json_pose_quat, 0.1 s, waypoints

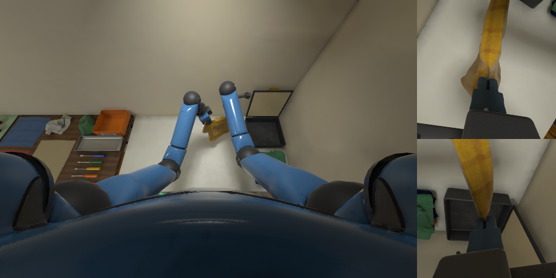R 606 -154 283, 11 -31 -95, 94 35 -1, 2. L 551 -2 281, 12 -34 -93, -93 -36 1, 2. Base. Head 0 63. Camera 94 0 955, 45 0 -89, 0 -100 0
{"right": {"position": [0.606, -0.154, 0.283], "rotation": [0.134, 0.563, 0.810, -0.097], "gripper": 0.002}, "left": {"position": [0.551, -0.002, 0.281], "rotation": [0.108, 0.810, -0.557, 0.147], "gripper": 0.002}, "base": [0.000, 0.000, 0.000], "head": [0.003, 1.098]}

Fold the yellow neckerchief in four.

{"right": {"position": [0.605, -0.189, 0.284], "rotation": [0.135, 0.583, 0.794, -0.100], "gripper": 0.000}, "left": {"position": [0.571, -0.031, 0.284], "rotation": [0.112, 0.793, -0.581, 0.144], "gripper": 0.000}, "head": [0.006, 1.097]}
